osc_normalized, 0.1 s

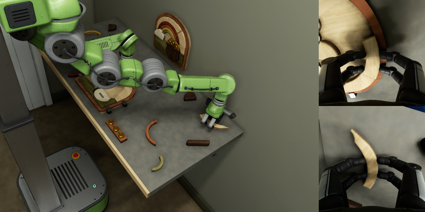R 610 -448 7, 1 0 -100, -97 -25 -1, 20, tips 18 -19 130, 18 18 130, -18 18 130, -18 -18 130. L 425 -14 14, 0 0 -100, 98 -21 0, 25, tips 18 22 130, 18 -19 130, -18 -24 130, -18 24 130. Base. Camera -167 -924 984, 47 51 -72, 80 -59 10

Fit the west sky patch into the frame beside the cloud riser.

[0.000, 0.005, 0.032, 0.000, 0.000, 0.000, 0.91, 0.000, 0.000, 0.000, 0.000, 0.000, 0.000, 0.000, 0.000, 0.000, 0.000, 0.000, 0.000, 0.000, 0.000, 0.000, 0.000, 0.000, 0.000, 0.59, 0.000, 0.006, 0.000, 0.000, -0.013, 0.003, 0.000, -0.016, 0.003, 0.000, 0.016, 0.003, 0.000, 0.000, 0.000]
